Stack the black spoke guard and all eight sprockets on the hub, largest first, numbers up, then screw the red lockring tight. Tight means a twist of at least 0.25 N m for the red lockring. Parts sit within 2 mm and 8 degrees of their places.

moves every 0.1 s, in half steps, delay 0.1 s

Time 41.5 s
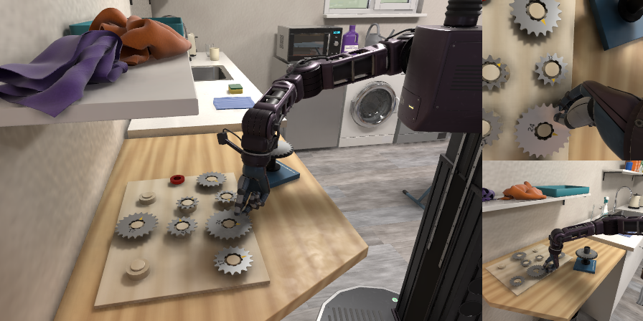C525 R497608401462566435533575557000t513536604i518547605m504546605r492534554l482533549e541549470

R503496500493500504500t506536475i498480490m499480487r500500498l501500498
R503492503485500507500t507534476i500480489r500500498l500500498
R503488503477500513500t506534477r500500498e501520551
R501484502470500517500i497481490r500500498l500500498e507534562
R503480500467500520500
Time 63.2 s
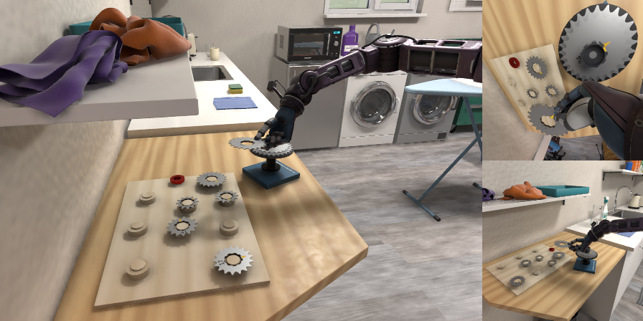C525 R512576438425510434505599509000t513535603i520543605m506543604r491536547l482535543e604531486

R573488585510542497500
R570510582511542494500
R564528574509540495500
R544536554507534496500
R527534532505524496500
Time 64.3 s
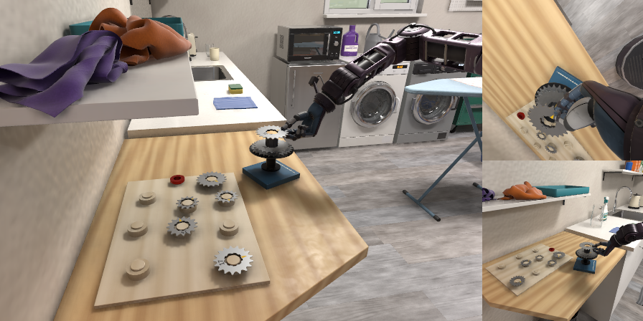C525 R528582460407518469514598514000t513535603i520543605m506543604r491536547l482535543e622528495

R501508502492498496500
R501508502492498494500
R502508499496500493500
R502506496501500494500
R500506497503500495500
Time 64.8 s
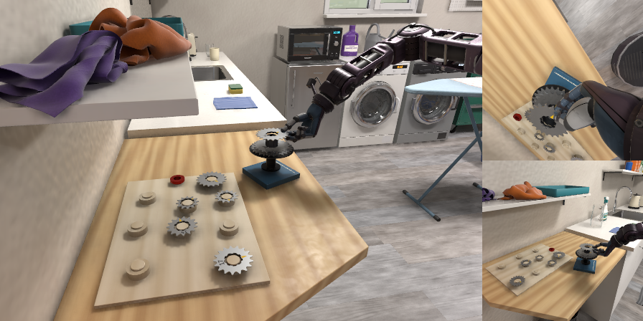C525 R528584461408520467518598510000t513535603i520543605m506543604r491536547l482535543e621528495

R502502499502500496500
hold
hold
R504496499502500490500t503527485i496486493m498488493
R506494501505500481500t501510496i499495498m499496498
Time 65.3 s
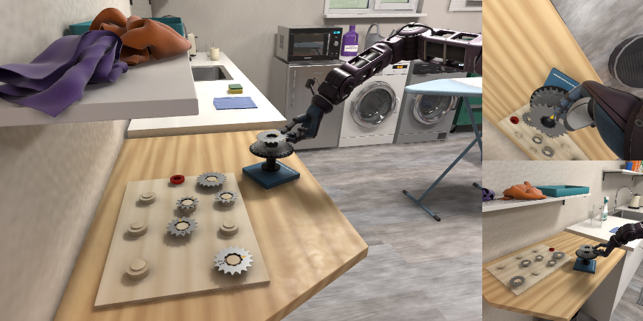C525 R528585461408523467521597511000t513535603i520543605m506543604r491536547l482535543e620528495

R508492501509500470500t500499500i500501500m500501500
R514492501511500463500t500497500i500503500m500503500
R517494502513500459500t500496500i500505500m500505500
R514500501513502459500t500484500i500518500m501518500r500500503l501498502
R511508501512502461500t500483500i500519500m500519500r500499503l500499502
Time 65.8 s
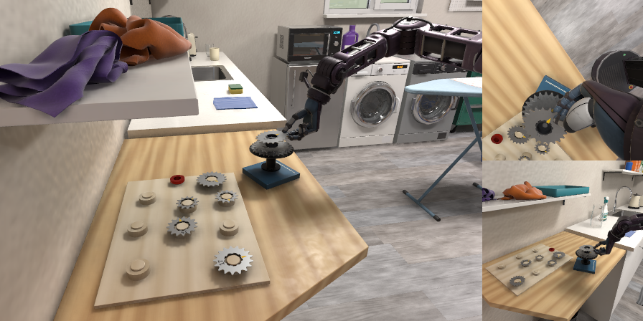C525 R531585462419551470548586518005t513529604i520547605m506547604r491536547l482535543e613522491

R510514500512500464500t499488500i500514500m500514500r500498506l500499505
R508516501510500474500i500505500l500499504
R506516501507500484500t500499501m499501501r500500503l500500503
R504516499r500500502
R503516497r500500502l501500501
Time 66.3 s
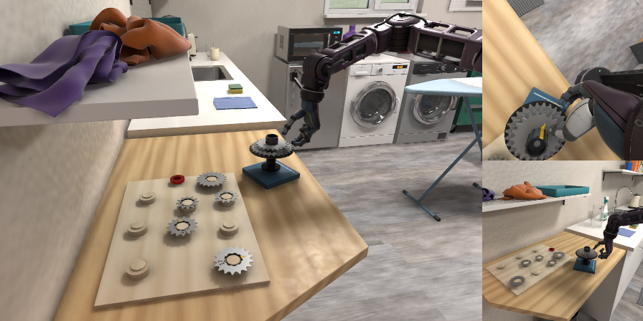C525 R533589463433570475566571524037t513515604i520564605m505564605r491534554l481533549e606521486

R500516497
R500516497
Rl500500501
hold
hold
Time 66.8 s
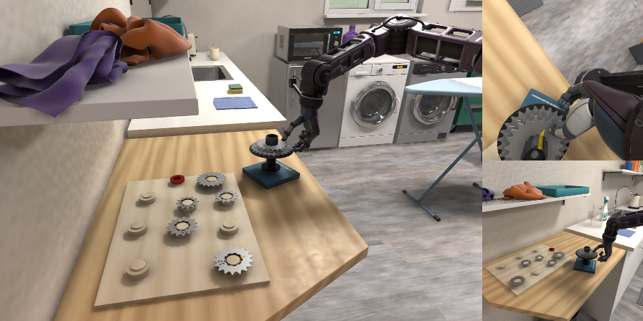C525 R533592462434571475566571524036t513515605i520564605m505564605r491534555l482533550e606523486

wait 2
R513486503
R524474507
R529472507
R525478505
R515488503
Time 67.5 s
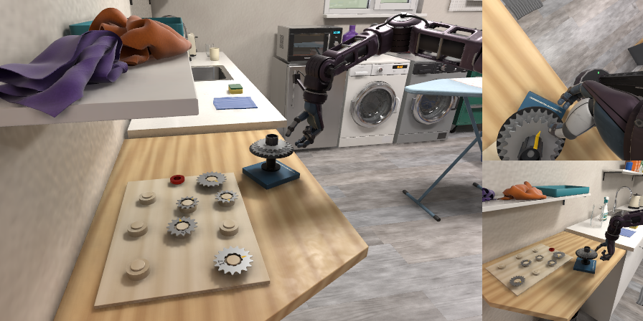C525 R537589464433570475566571524036t513515605i520564605m505564605r491534555l482533550e609521488

hold
hold
hold
R502482499
R502464499
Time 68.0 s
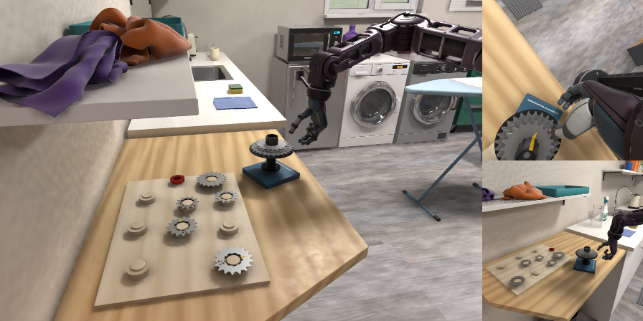C525 R538587464434571475566571524036t513515605i520564605m505564605r491534555l482533550e612521490

R500458497
R502466496
R500480497
hold
hold
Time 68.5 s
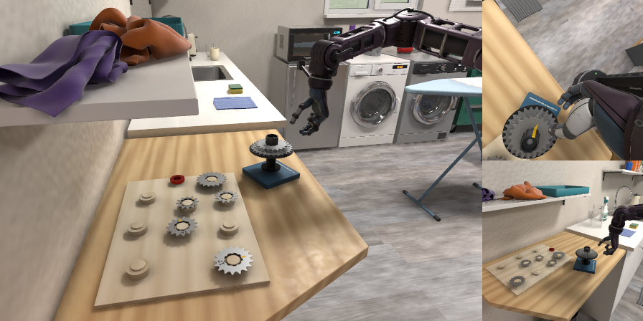C525 R538580464433571475566571524036t513515605i520564605m505564605r491534555l482533550e613518490

hold
B501499500
B509495500
R502500499 B521488501
B533481502
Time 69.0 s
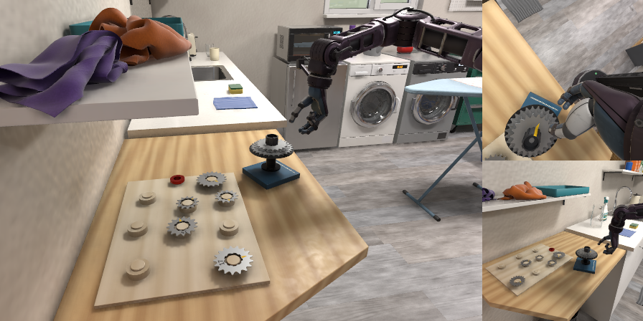C525 R536579466433570476566571525036t513515605i520564605m505564605r491534555l482533550e609519492

B537479502
B531482501
B517490501
hold
hold
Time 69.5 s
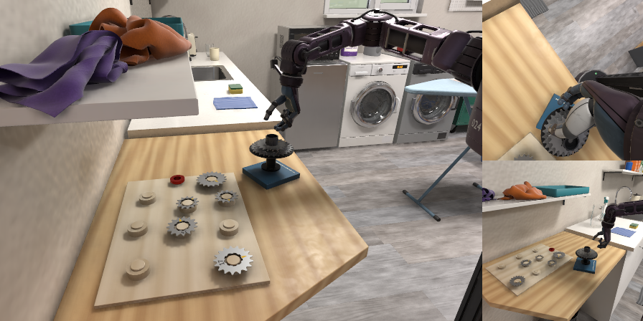C525 R522581475434571475566571525036t513515605i520564605m505564605r491534555l482533550e597518500

hold
hold
hold
hold
hold
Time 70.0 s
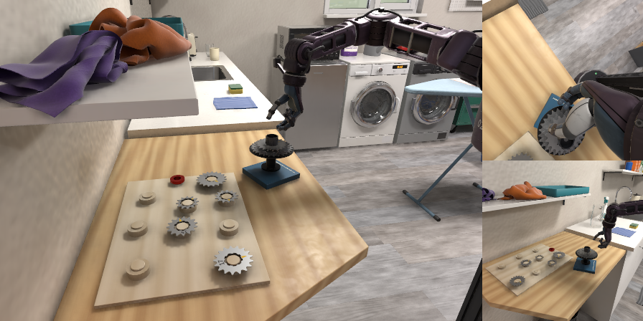C525 R523580474434571475566571525036t513515605i520564605m505564605r491534555l482533550e597519500

hold
hold
hold
R485492481500506500500t500510500i500491500m500490500
R467484463500512503500t500506499i499498500m500497499
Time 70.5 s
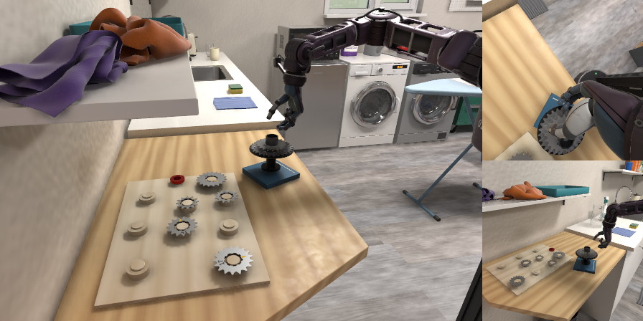C525 R522580473433570476566571524032t513517605i520562605m505562606r491534555l482533550e596518499

R445482439500518503500t501520495i499491498m500491497r500500498l500500498
R433486425500522503500t500504500i500495500m500495500r501500500l501500500
R424492417500526503500i500497501m500497501r500500501
R423498416500526503500t499496502i500498501m500498501r500500501l500500501
R424508417501526504500t501508498i499495499m500495499
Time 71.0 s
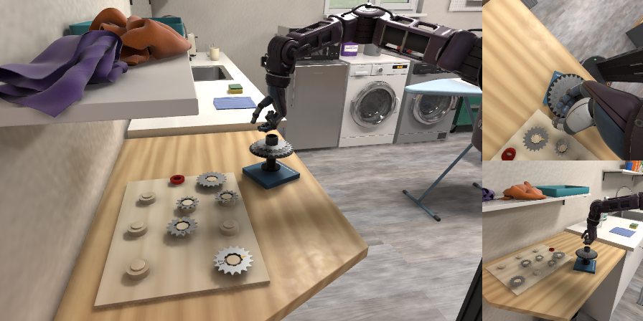C525 R505577456429569489568572510016t513526604i520555606m505554605r492534556l482533550e578516484

R430520421501526504500t503525490i498487496m500488495r500500497l500500498
R442548436499528506500t500499500i500499500m500500501r500499500l501500500
R458578452499528506500m500504502r500500501e454544434
R473596468501528504500l500500501e466552445
R481596477501524504500i501502501e473552452
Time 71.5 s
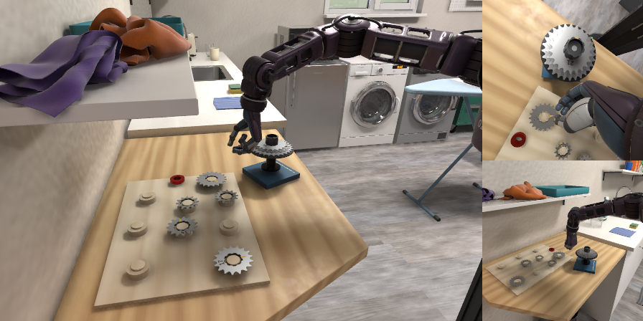C525 R491591442426567506567574494011t513528604i519551605m505552605r492534556l483533550e564524465

R489576483501518504500
R493552488500512503500
R498526494
hold
hold
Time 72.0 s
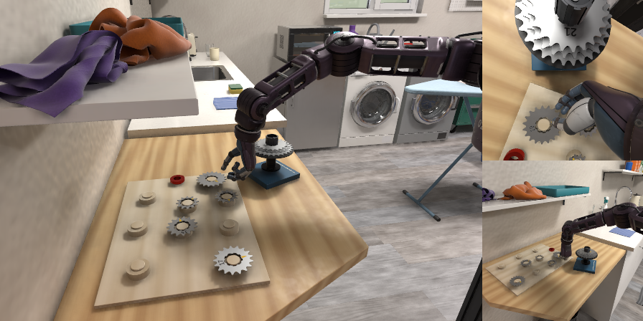C525 R489603440426566513565575488013t513527604i520552606m505553605r492534556l482533550e561531459

hold
R503512497
R503524497
R503528497
R500520497
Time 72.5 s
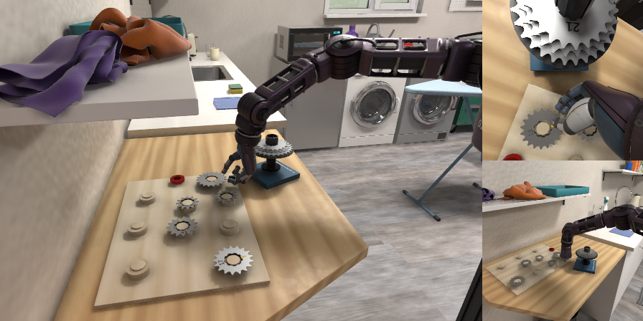C525 R489607440426566513565575488013t513527604i520552606m505553605r492534556l482533550e561534458

R500512497
R496504498
R492500499
R490500500
R490500500
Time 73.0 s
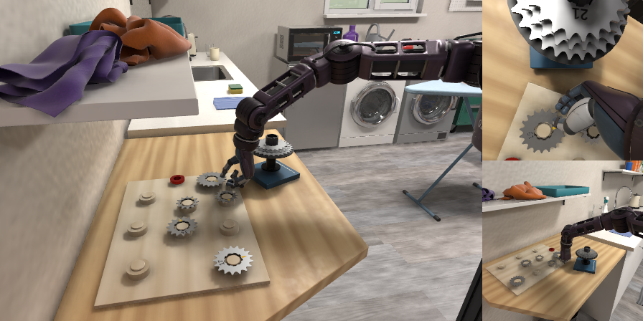C525 R488609440426566513565575488013t513527604i520552606m505552605r492534556l482533550e561536456

R493498501
hold
R499498498
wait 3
Rt500504501i500494500m500495500
hold
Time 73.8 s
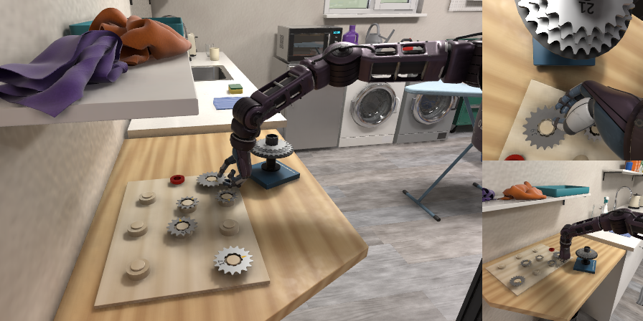C525 R487609440426566513565575488013t513527604i520552606m505552605r492534556l482533550e560537455

Rt500505500i500493499m500495500
Rt500506500i500493500m500495500
Rt500506500i500496500m500495500
Rt500508497i499496498m500497498
Rt503524488i496488494m499491494r500500498l500500498
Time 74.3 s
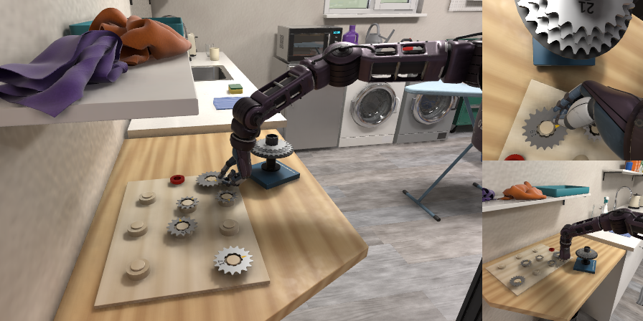C525 R487609440426566513565575488002t513531606i521545606m505545606r492534556l482533550e560537455

Rt505537477i495482490m499484489
R503498497502500506500t507539473i495480489m499482488r500500497l501500498
R503494497505502512500t507537475i495479489m499481488l501500498
R504488499505502522500i495479488r500500498
R504484499507500531500t506535476r500500498l500500498e511478535
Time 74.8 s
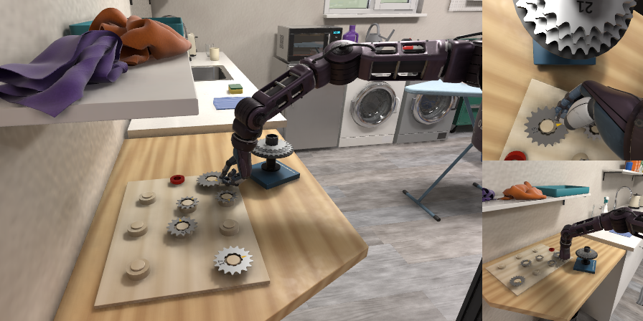C525 R486608440422561515560579489000t512536603i519544605m505544605r492534553l483533547e561534458

R506480498506500536500i495480489r500500498l500500498e515484540
R505478496508500538500e515494537
R503478497508500538500t507536475i495482490m498483489r500500498l500501498e514500533
R503480497506500539500e512502527
R502480496506500539500
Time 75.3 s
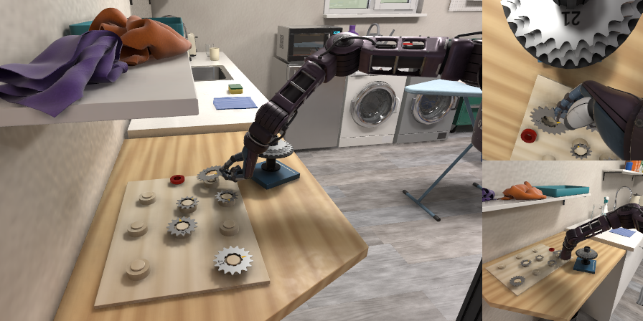C525 R487602440407533518533594495000t513535604i519543605m505543604r492534550l482534545e564532466

R502478496508500538500m498484489r500501498l500501499
R503482497507500533500
R502486499505500525500
R502492499503500516500
hold
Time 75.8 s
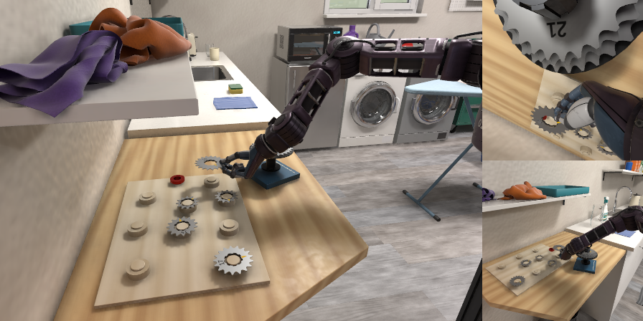C525 R486597440402507519507600499000t513535604i519543605m505543604r492535548l482535543e566536469

Rm498485490r499501499
hold
R502498499
R502494499500498500500
R502472499500486500500
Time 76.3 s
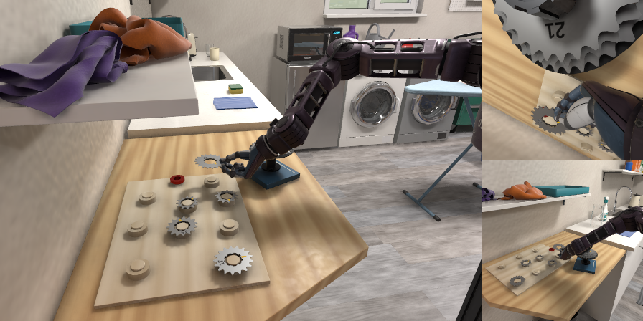C525 R486597440402505518505600499000t513535604i519543605m505543604r491535547l482535543e566536469

R503446500500474500500
R503416503502462499500
R504400507502452499500e547436560
R511398514500444497500e557444567
R522412521500442497500e565452566
